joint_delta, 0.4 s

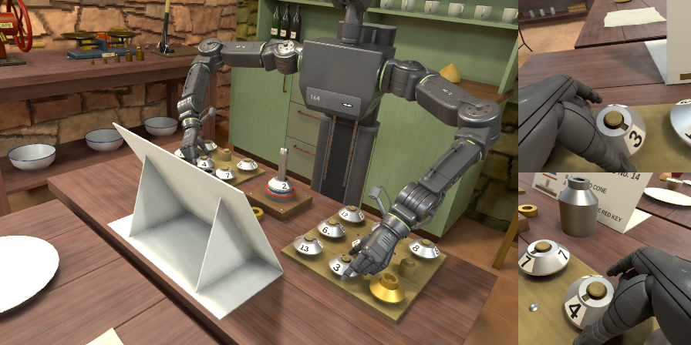R joints 57 85 -87 110 112 -21 0, 439 -299 794, -9 52 -85, 99 17 0, 58, tips 13 -9 104, 12 86 105, 6 36 62, -8 34 55, -18 33 50. L joints 84 53 -112 74 108 -16 30, 643 287 797, 9 -53 -85, -99 -17 0, 59, tips 13 9 104, 12 -87 104, 5 -37 62, -8 -34 55, -18 -33 50. Torso joints 646. Base. Camera 1342 441 1346, -78 -45 -45, -53 84 8

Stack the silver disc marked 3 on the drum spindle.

R500500500500501500499501t500500500i500501500m500500500r500500500l501500499 L492497503495502504496500t500500500i500501500m500500500r500500500l500500500 B500500500
